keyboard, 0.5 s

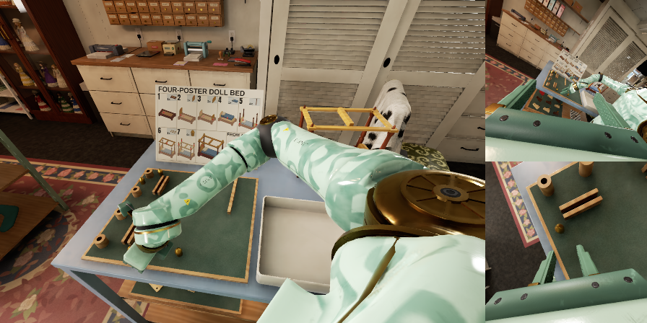R -241 509 246, -42 90 15, 35 0 94, 40. L -479 176 -199, 21 14 97, 92 -36 -15, 110. Base. Head -48 40. Camera 545, 0 64 77, 100 0 0

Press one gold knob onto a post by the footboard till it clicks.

R> r31 s1
